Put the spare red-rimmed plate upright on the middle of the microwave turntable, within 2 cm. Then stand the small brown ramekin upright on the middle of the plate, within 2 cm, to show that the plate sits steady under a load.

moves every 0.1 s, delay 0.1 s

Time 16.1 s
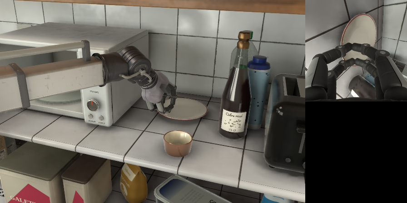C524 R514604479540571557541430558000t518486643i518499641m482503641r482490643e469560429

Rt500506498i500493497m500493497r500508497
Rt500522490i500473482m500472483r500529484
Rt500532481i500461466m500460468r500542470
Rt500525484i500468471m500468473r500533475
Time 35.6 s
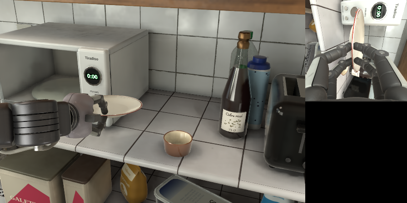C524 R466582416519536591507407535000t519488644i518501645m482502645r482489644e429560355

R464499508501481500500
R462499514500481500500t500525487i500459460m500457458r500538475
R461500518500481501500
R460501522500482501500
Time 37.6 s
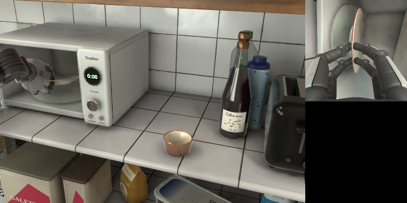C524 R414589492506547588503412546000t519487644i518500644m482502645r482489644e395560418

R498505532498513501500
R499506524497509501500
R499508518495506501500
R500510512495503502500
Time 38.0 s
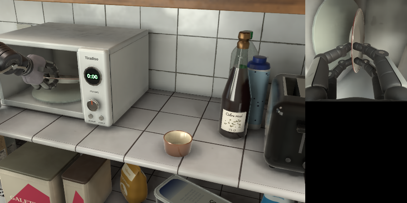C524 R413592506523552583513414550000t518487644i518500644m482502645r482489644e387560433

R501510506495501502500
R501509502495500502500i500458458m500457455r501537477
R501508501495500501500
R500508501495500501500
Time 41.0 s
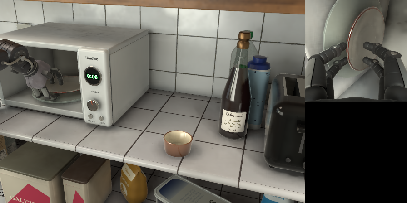C524 R413603507521570569520428567031t519475646i518522646m482522647r482476646e389560443

R496498488501500500500t500527488i500463480m500463480r500538480
R497498490502500500500t500493503i500513504m500513504r500489504
R498498493
R499498495501500499500m500518506
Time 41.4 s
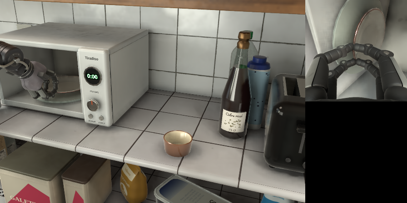C524 R411602503521568570520427565005t518486644i518507641m482509642r482490643e387560438

hold
R500500500t500499500
hold
hold
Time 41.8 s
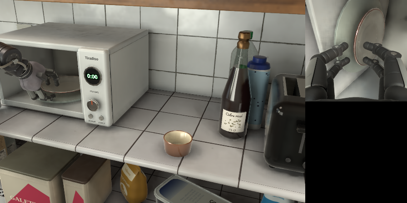C524 R411602502522568570520427565029t519477647i518522646m482523646r482478647e386560436

R500498498501499499500
R501497495502497498500
R503495490502495495500
R505493485503492493500
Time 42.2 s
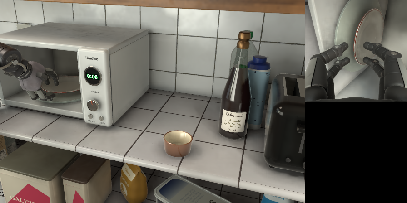C524 R411601500521566572516425564030t519477646i518523646m482523646r482477647e386560435

R508493478502489491500
R512495471501488489500
R516498466499487488500
R519501464497486488500t500497500i500503500m500503500r500497500
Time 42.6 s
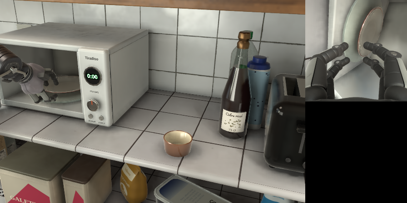C524 R415598490518562576495423564030t519477646i518523646m482523646r482477647e390560424

R521504462495486488500t500491500i500509500m500509500r500491500
R523505461494487488500t500486500i500514500m500514500r500486500
R525506460494487488500t500484500i500517500m500517500r500483500
R528506460494488488500t500483500i500518500m500518500r500482500
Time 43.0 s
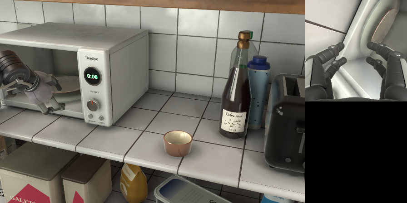C524 R425599474514564575469431565050t519466647i518532647m482533647r482468647e398560411

R531506459494489487500t500482500i500519500m500519500r500481500
R533505459494490487500t500485500i500516500m500516500r500484500
R536503460495493487500
R538500463497495487500
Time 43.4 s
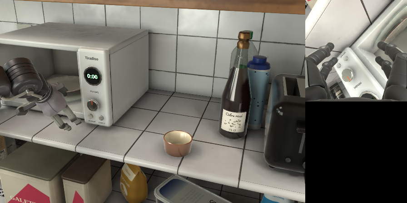C524 R438601456514568572447443563092t519446647i518554647m482554647r482447647e409560398

R542498467498498486500
R545497471498500486500
R547495475498502486500
R547494478499503486500
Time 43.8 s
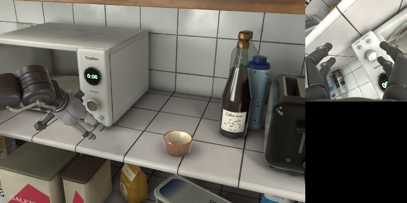C524 R457600443526566571435457563097t519444647i518556647m482556647r482444647e418560387

R548493481498504486500
R548492483498505486500
R548492484497505486500
R550491484497505486500
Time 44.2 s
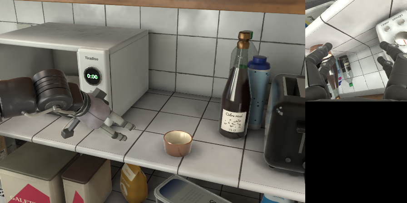C524 R478597434542560567432472568097t519444647i518556647m482556647r482444647e428560382

R548491485496505486500
R546491485495506486500
R540492487495505488500
R532493489496504490500
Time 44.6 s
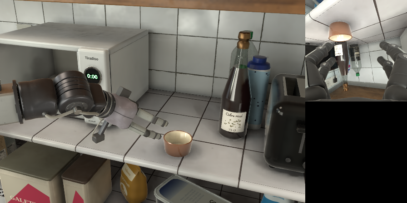C524 R499593428559554560433491574097t519444647i518556647m482556647r482444647e439560381

R523495492497503493500
R515496495498502496500
R507498498499501498500
R502499499
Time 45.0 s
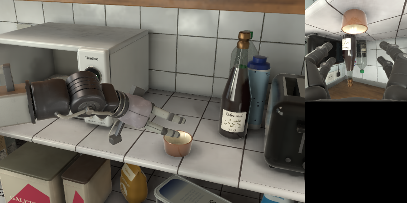C524 R508591425565551556435500576097t519444647i518556647m482556647r482444647e445560381

hold
hold
R500502500
R500508500e499508501
R500516500e499516501
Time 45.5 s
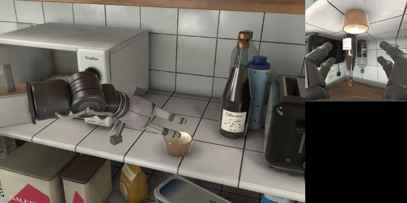C524 R508592424566551556435500576097t519444647i518556647m482556647r482444647e445560381

R500524500e500521501
R500529500e501523502
R500528500e501523502
R500526500e500522501
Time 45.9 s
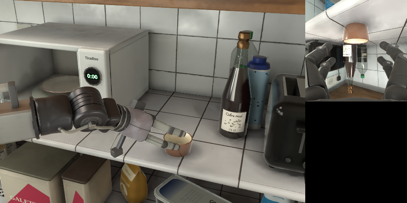C524 R508602424565552555435500576097t519444647i518556647m482556647r482444647e445568381

R500525500e500523501
R500523500e499522500
R500517500e498521499
R500509500e498512499
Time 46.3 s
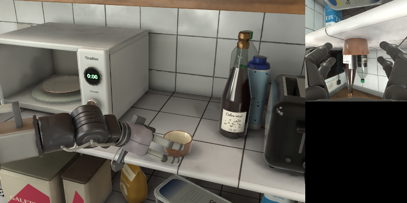C524 R508611424565552555435500576097t519444647i518556647m482556647r482444647e445578381

hold
hold
hold
hold
R503501502
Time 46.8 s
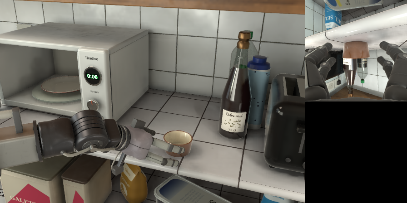C524 R508612425566551556435500576097t519444647i518556647m482556647r482444647e445581381

R507501505
R512502510500500501500
R517503514499500501500
R519503515
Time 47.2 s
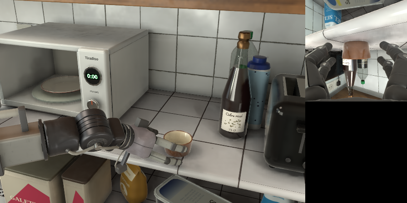C524 R511613427565552556435500576097t519444647i518556647m482556647r482444647e448581383

R516502513t500502500i500498500m500498500r500502500
R511501510500500501500t500506500i500493500m500493500r500507500
R508501507t500502500i500499500m500499500r500501500
R504500503t500506500i500492500m500493500r500507500
